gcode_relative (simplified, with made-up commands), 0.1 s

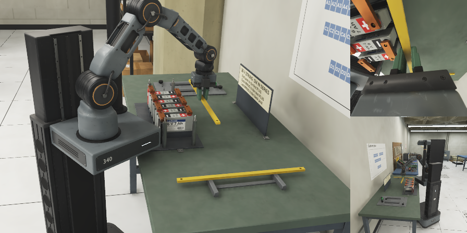R 139 468 164, 0 0 -100, 56 83 0, 15. Base. Camera 1068 -643 739, -63 65 -42, 70 71 4

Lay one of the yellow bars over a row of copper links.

G91 G1 X0.0 Y0.0 Z0.0 A0.0 B0.0 C0.0 S0.0
M100 (base) -23.5 0.0 0.1
